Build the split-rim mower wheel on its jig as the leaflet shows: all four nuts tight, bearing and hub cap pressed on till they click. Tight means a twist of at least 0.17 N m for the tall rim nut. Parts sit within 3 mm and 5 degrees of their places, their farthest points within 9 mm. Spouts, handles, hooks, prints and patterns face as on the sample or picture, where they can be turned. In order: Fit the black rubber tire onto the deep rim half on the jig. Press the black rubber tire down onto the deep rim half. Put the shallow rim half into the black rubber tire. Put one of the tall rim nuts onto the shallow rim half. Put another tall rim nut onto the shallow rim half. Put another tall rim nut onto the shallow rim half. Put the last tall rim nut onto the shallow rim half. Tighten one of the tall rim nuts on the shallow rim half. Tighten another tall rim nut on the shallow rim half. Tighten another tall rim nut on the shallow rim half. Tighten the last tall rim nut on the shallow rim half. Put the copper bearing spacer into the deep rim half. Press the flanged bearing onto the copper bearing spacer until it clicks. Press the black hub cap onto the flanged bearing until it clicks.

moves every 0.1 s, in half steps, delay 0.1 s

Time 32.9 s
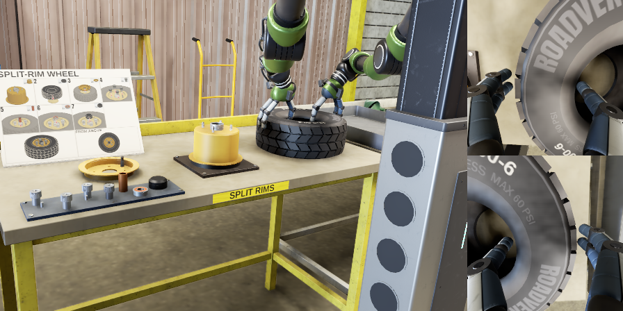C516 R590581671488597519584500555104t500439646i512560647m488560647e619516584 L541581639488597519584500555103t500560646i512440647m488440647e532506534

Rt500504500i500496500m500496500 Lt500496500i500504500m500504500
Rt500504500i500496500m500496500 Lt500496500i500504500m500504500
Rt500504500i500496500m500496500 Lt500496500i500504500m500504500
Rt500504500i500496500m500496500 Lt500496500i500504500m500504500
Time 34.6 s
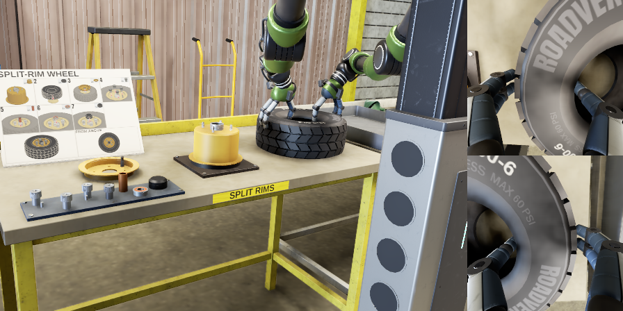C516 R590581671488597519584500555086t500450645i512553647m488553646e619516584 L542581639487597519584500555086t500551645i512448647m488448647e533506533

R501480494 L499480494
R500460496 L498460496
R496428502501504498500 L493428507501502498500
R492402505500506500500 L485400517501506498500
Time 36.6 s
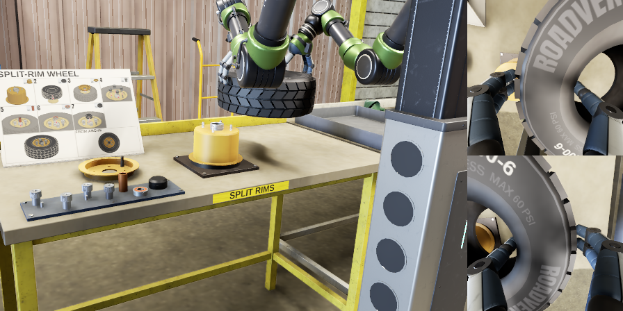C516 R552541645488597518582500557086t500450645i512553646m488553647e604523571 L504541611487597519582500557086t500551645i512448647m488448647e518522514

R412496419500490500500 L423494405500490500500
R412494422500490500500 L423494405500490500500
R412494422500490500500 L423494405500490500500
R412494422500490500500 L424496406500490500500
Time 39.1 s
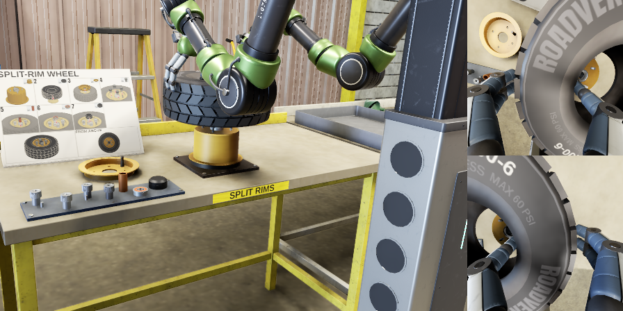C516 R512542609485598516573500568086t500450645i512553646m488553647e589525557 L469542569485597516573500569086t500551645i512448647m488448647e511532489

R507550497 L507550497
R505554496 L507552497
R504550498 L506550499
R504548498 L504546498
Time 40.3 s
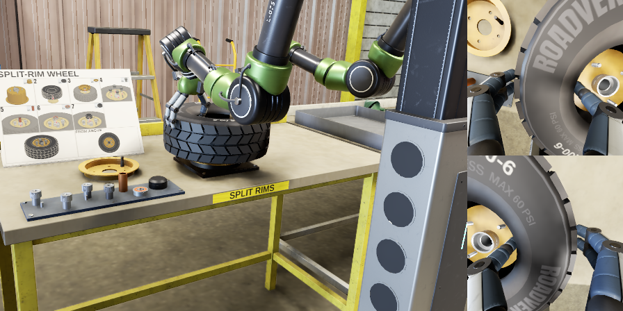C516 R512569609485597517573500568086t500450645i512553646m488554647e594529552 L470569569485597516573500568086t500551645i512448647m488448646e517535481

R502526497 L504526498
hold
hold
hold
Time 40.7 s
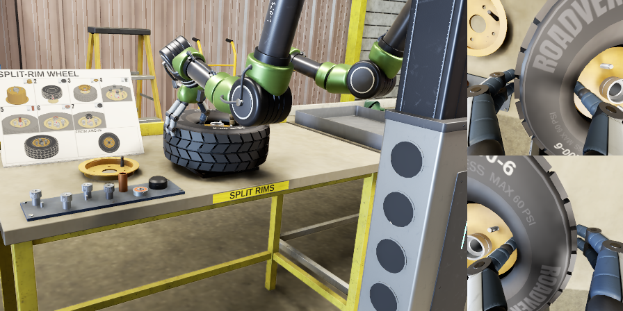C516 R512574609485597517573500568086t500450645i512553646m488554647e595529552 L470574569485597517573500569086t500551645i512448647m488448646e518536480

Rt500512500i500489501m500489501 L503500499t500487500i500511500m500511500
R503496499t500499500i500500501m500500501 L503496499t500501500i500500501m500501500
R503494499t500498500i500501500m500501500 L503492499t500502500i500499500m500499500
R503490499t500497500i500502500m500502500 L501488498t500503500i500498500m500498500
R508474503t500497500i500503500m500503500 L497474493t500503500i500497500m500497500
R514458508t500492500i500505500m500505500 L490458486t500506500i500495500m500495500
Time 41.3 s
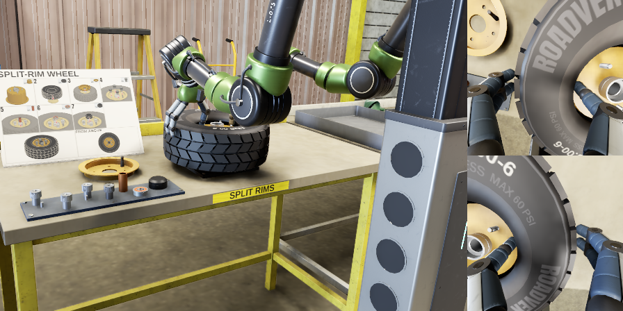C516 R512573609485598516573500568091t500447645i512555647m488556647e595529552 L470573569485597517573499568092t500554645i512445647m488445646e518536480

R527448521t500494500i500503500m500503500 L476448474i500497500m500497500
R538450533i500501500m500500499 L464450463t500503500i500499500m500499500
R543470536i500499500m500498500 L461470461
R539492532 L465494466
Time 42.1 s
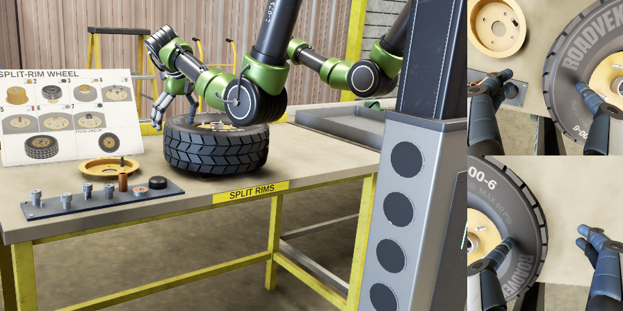C516 R520568617485598516573500568099t500441645i512558647m488557647e597529555 L462568561485597517573499568099t500559645i512442647m488442646e515536479

R504520498 L501520498
Rt500501501
Lt500498501
Rt500502501
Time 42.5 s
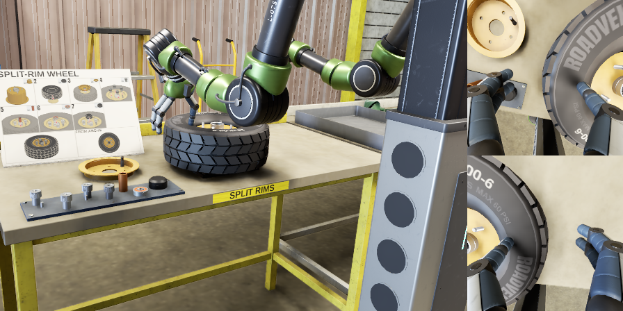C516 R520569617483597516573502568100t500440645i512558647m488557647e597529555 L462569561486597519573497569101t500561645i512442647m488442646e515536479

hold
Rt500503502 Lt500497502
Lt500496502
hold
R501506498t500503501 L503504499t500498501i500505500m500506500
R501488498t500504501 L503488499t500499500
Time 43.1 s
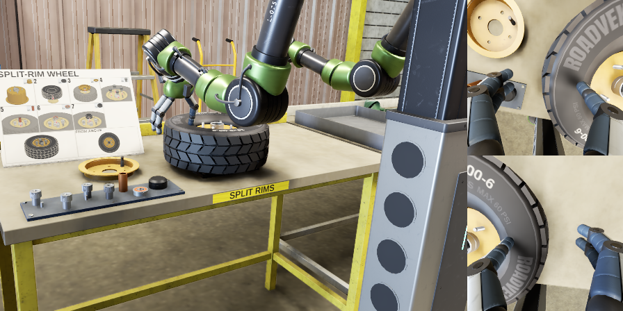C516 R520569617482597515573503568100t500440646i512558647m488557647e597529555 L462569561487597519573496568101t500560645i512442647m488442646e515536479

R501472498 L503470499m500506500
R501456498 L503456499i500505500m500504500
R517454506t500501500 L490452496496496502500t500493501m500505501
R545464523t500499499 L467464493497488498500t500484501i500511500m500511500
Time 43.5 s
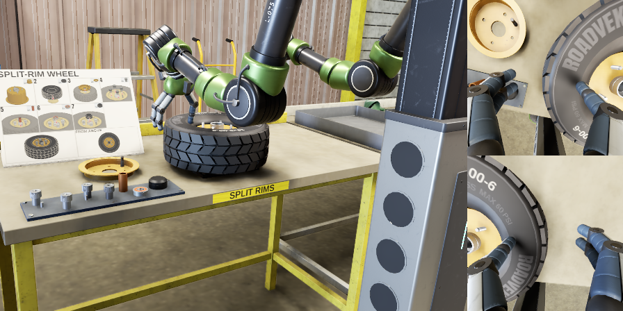C516 R520566617484598516573501568097t500443646i512558647m488557647e597529555 L462566562486597517573499569094t500559645i512447647m488449646e515536480

R577476543t500498499 L434486492495478492500t500495500i500501500m500500501
R600484562 L404512495494470487500m500498500
R608486569 L387534493492464486500t500502499m500495500
R601488568 L379548493492462486500
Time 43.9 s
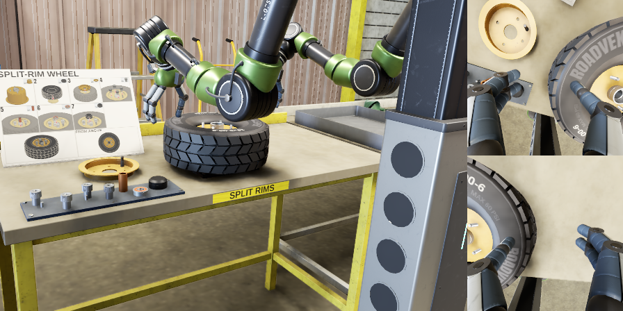C516 R530561623485597516573500568098t500442646i512558647m488557647e600529557 L453563560488598514566498575082t500551646i512452647m488452647e509534483

R580490550 L380558491492460486500t500499500
R549494528 L386564490491460487500
L391572489490462489500
L396580489492464490500
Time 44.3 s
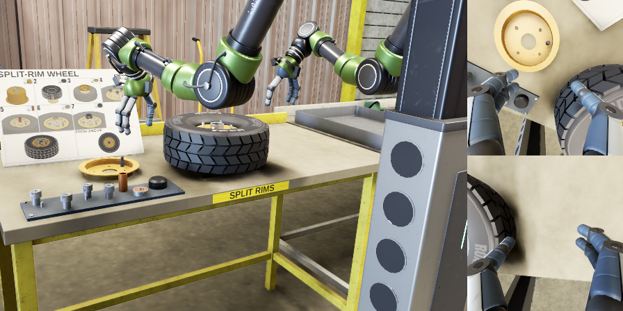C516 R543560633485597516573500568099t500442646i512558647m488557647e604528561 L434572559495600507547497588083t500551646i512451647m488450647e497528488

L413584493493468493500
L435582495494472494500
L463566496495480497500
L483540497
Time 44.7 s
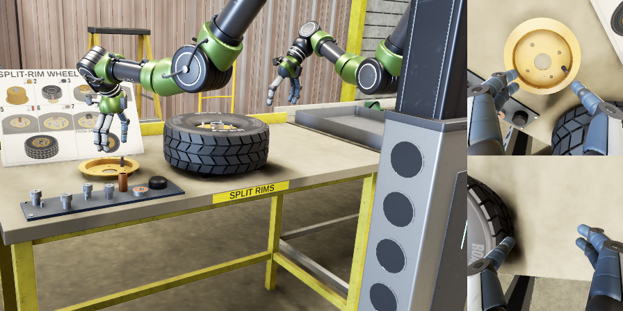C516 R544560633485598516573500568099t500442646i512558647m488557647e604528561 L418586558500600501530499596083t500551646i512450647m488450647e485521493

hold
hold
hold
hold
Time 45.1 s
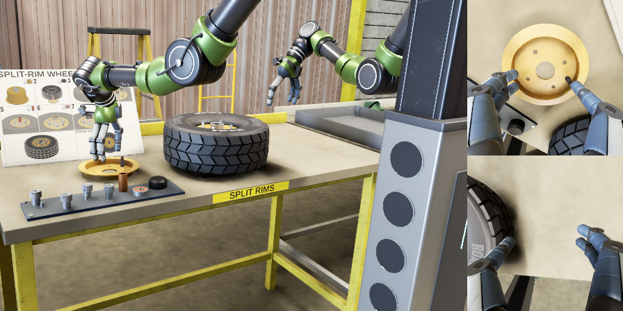C516 R544560633485598516573500568099t500442646i512558647m488557647e604528561 L416591557500600500525500597083t500551646i512450647m488450647e483519494

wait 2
R503500499
R504500500 L502498501
hold
R504500500 L502498501
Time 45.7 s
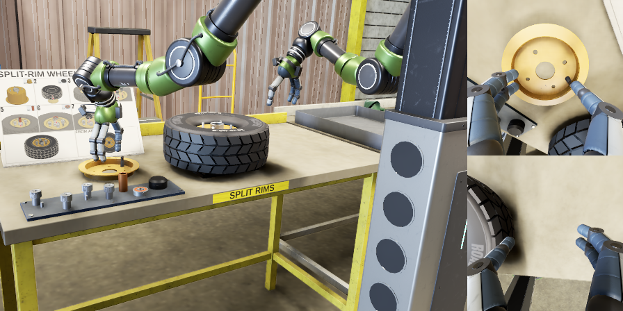C516 R544560633485598516573500568099t500442646i512558647m488557647e604528561 L416591558500600500525500597083t500551646i512450647m488450647e483519494

hold
hold
hold
L501510498500486500500
L499522497500472500500
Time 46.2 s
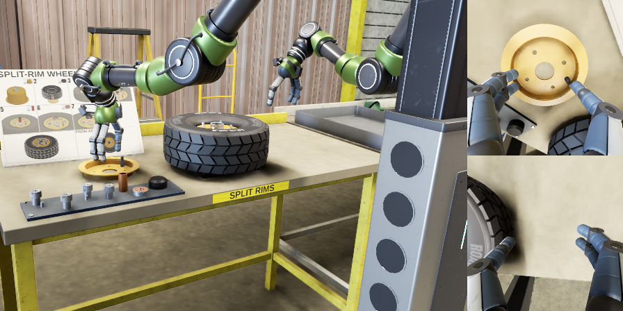C516 R544560633485598516573500568099t500442646i512558647m488557647e604528562 L416591558500600500525500597083t500551646i512450647m488450647e483519494

L500534496500472500500
L502540497499480502500
L501542498
L501542498
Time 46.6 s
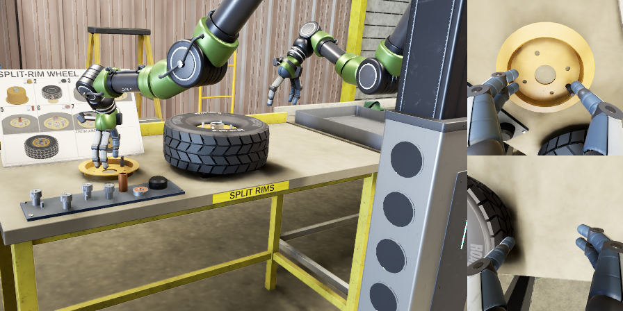C516 R544560633485598516573500568099t500442646i512558647m488557647e604528562 L415597558500600500511500599083t500551646i512450647m488450647e484519494

L501528498
hold
L504504498
hold
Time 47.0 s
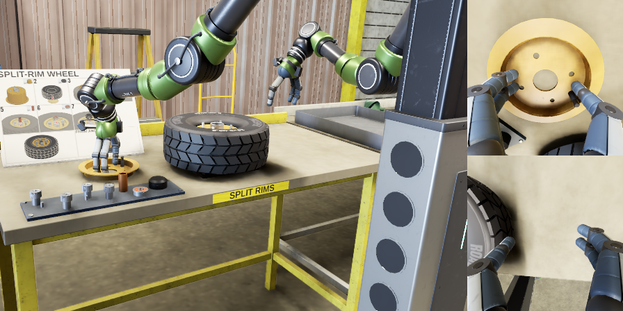C516 R544560633485598516573500568099t500442646i512558647m488557647e604528562 L415602558500600499510501599083t500551646i512450647m488450647e482518495

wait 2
Lt500513500i500488500m500488500
hold
Li500489500m500489500
Lt500507499i500490499m500490499
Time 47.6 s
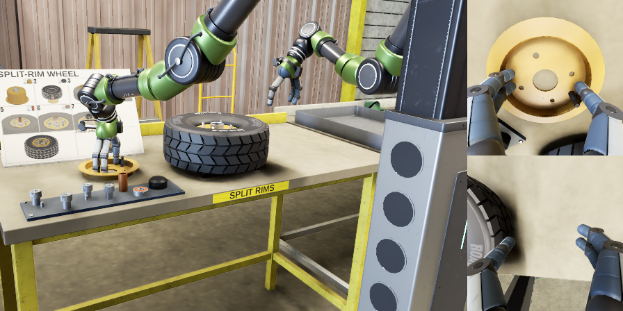C516 R544560633485598516573500568099t500442646i512558647m488557647e604528562 L415602558500600500510500599097t500558646i512444647m488444647e482518495

Lt500512497i500485497m500486497
Lt500517496i500480495m500482495
Lt500523493i500477493m500479493
L501498498500500500500t500529490i500477492
Lt500534487m500479492
hold
L503498499
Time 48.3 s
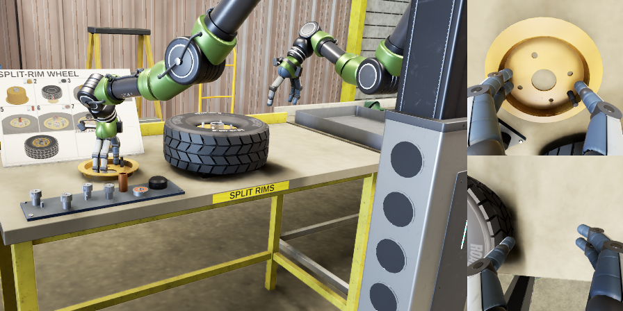C516 R544560633485598516573500568099t500442646i512558647m488557647e604528562 L415602557500600500510500599099t500558647i512442648m488442648e482518495

hold
hold
L503476499
L503452499500502500500
L506416501502504501500
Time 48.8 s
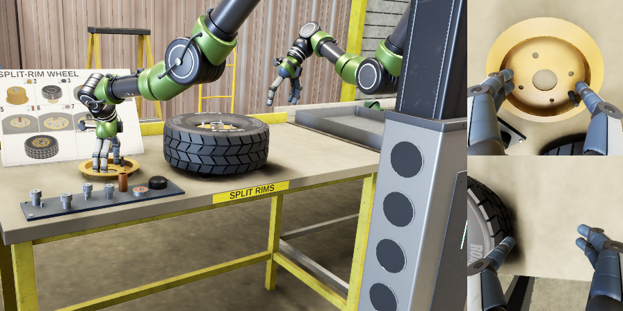C516 R544560633485598516573500568099t500442646i512558647m488557647e604528562 L415601558500600500510500599099t500559647i512443648m488442647e483518495

L515392502500508500500
L526380507500510500500
L538380512500512500500
L550386517500512500500
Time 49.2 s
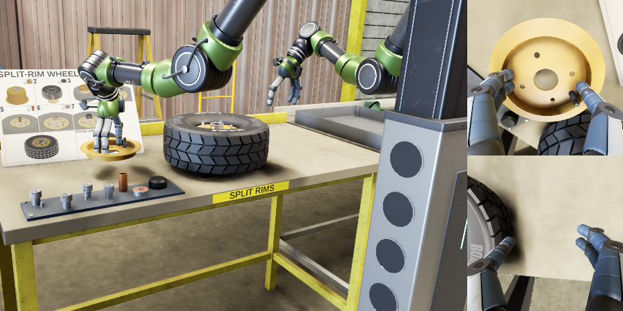C516 R544560633485598516573500568099t500442646i512558647m488557647e604528562 L418584559500600500515500599099t500560647i512443648m488443647e487522492

L563396523500514500500
L576406529500516500500
L588418533500518500500
L597430537501518498500
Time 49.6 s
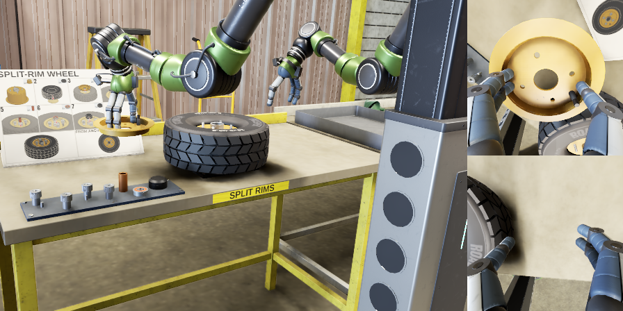C516 R544560633485598516573500568099t500442646i512558647m488557647e604528562 L428568563499600500523500597099t500560647i512443648m488443647e491524493

L603440539499518497500
L608454539498518499500
L610462543500518500500
L613474542500518500500
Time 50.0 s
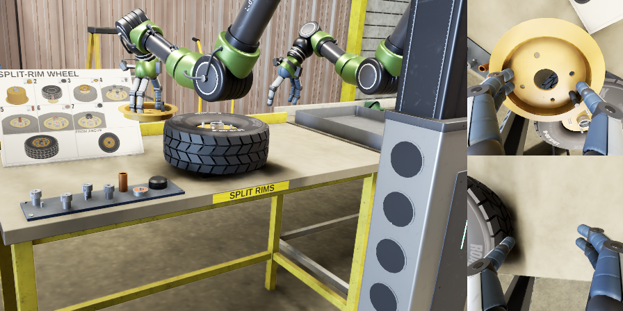C516 R544560633485598516573500568099t500442646i512558647m488557647e604528562 L444559569500600500533500595100t500560647i512443648m488443647e497526494

L615482543501520498500
L615488543501520498500
L615496543501520498500
L615502543500518500500
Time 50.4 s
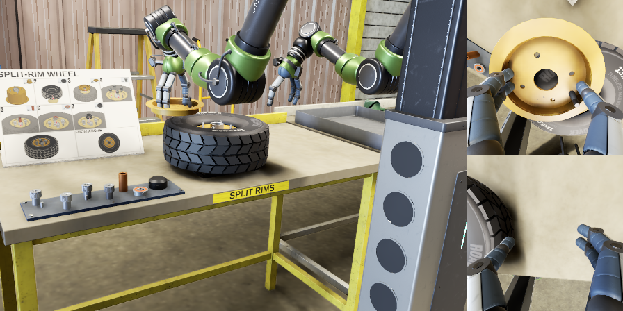C516 R544560633485598516573500568099t500442646i512558647m488557647e604528562 L462557577500600500543500590100t500560647i512443648m488443647e504528496

L615508543500518500500
L611516541500518500500
L606524538501518498500
L587530531501516498500
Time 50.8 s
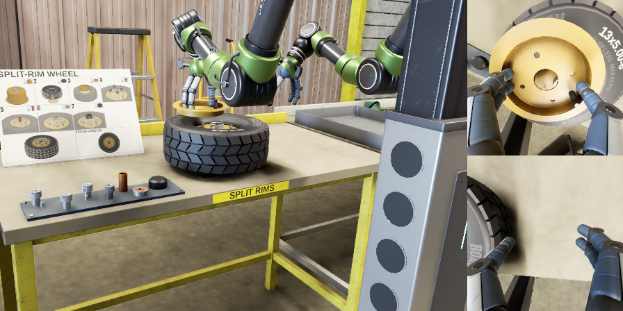C516 R544560633485598516573500568099t500442646i512558647m488557647e604528562 L481559585499600500552501585100t500560647i512443648m488443647e511529498

L563532523501512498500
L538522512
hold
hold
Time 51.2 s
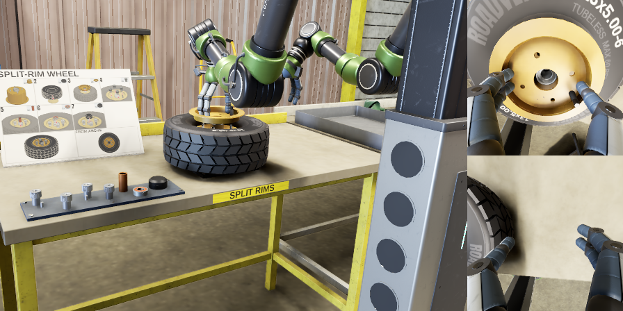C516 R545560633485598516573500568099t500442646i512558647m488557647e604528562 L491564589500600500557500582100t500560647i512443648m488443647e515530498

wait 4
L499496497
hold
hold
L499502497496500502500
L498510499491500504500
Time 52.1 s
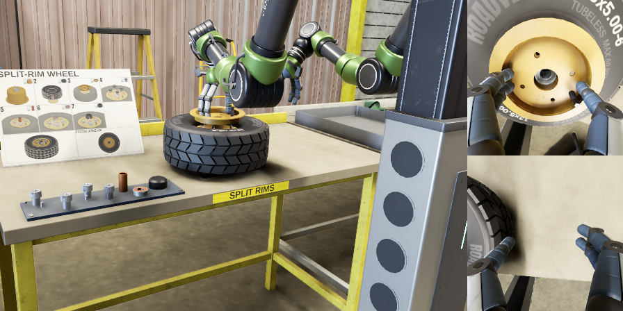C516 R544560633485598516573500568099t500442646i512558647m488557647e604528562 L491564589500600500557500582100t500560647i512443648m488443647e515530498

L498512499
L498510499
L499508497
L499508497
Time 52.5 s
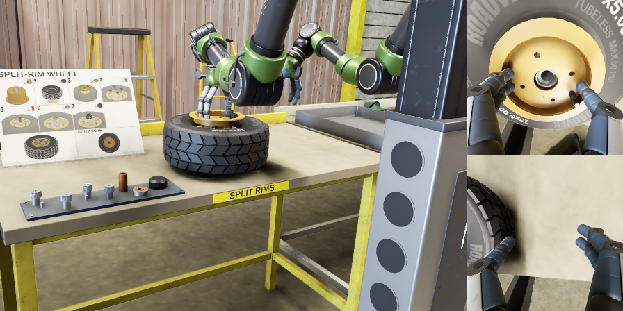C516 R544560633485598516573500568099t500442646i512558647m488557647e604528562 L490566589499600496557504582100t500560647i512443648m488443647e515529499

L501512498
L501514498
L501520498
L499528497
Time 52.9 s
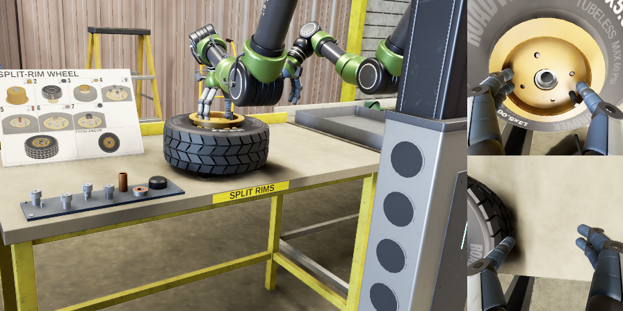C516 R545560633485597516573500568099t500442646i512558647m488557647e604528562 L490568589499600496557504582100t500560646i512443648m488443647e515530499

L499528497
L499522497
R499498497 L499524497
L499526497
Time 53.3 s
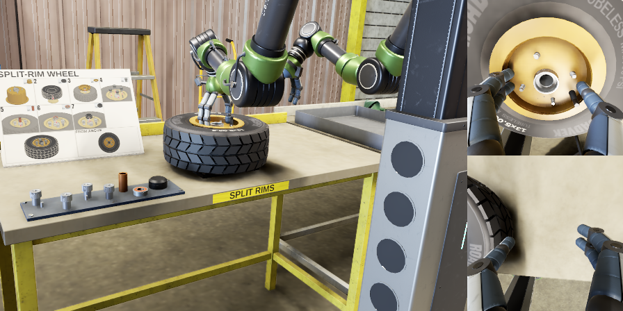C516 R545560633485597516573500568099t500442646i512558647m488557647e604528562 L491571589498600496557504582100t500560646i512444648m488443647e516530499

Lt500506498i500489497m500490499
Lt500509497i500483496
Lt500513496i500479494
Lt500519495i500478493m500488498
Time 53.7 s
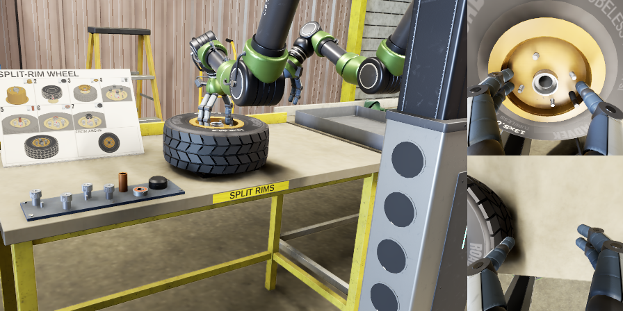C516 R545560633485597516573500568099t500442646i512558647m488557647e604528562 L491572590498600496557504582099t500558646i512442647m488442647e515530499

Lt500524493i500476492m500486497
Lt500528491m500484496
L497516493t500494499i500507499m500506499
L497512493t500491499i500510499m500509499
L499506494t500490499i500511499m500510499
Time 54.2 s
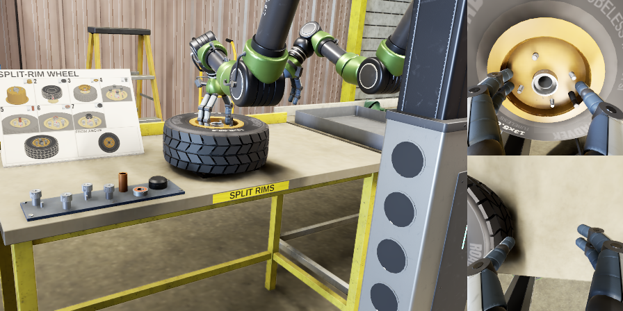C516 R545560633485597516573500568099t500442646i512558647m488557647e604528562 L491573590499600497557504582098t500558645i512444647m488443647e515530499

L500502493497500501500t500486501i500513501m500511500
L497484489t500486501i500513500m500512500
L493458484496498502500t500486501i500513500m500512500
L479442466497492501500t500488500i500512500m500499500
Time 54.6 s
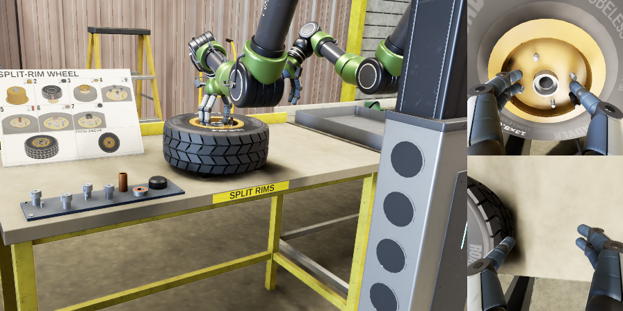C516 R544560634485598516573500568099t500442646i512558647m488557647e604528562 L490572589499600496558503582071t500545646i512459647m488456647e515530498

L456444435499486502500t500488500i500512500m500495500
L436462406500478500500t500488500i500505500
L421478389502476501500t500495500i500505500
L417488384502474501500t500495500i500504500
